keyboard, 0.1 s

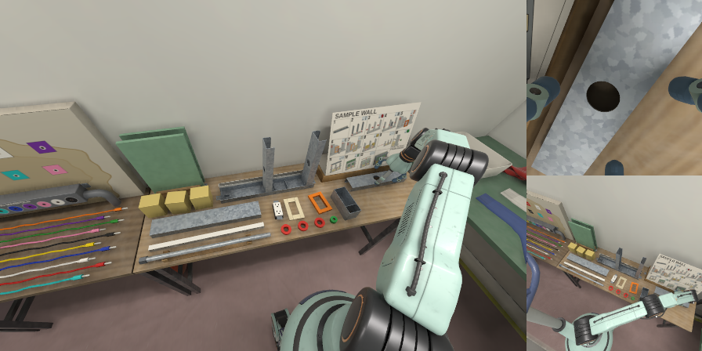R 579 693 576, -10 99 14, 20 16 -97, 96, tips 0 -56 147, 48 28 146, -49 28 146. Base. Head -12 50. Camera 759, 0 77 64, 100 0 0

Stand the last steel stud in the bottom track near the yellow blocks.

> d1 f8
